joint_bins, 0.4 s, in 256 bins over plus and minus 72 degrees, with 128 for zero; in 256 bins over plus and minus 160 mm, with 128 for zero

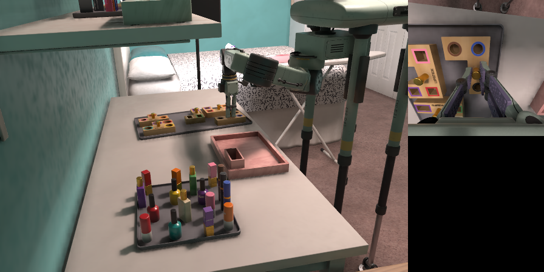R joints -40 106 78 138 -109 -86 -99, 489 -168 850, 0 0 -100, 1 100 0, 15. Torso joints 586. Base. Camera 966 1162 1344, -24 -89 -39, -96 27 -4

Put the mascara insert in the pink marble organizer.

123 128 119 126 121 122 135 18 128 128 128 128
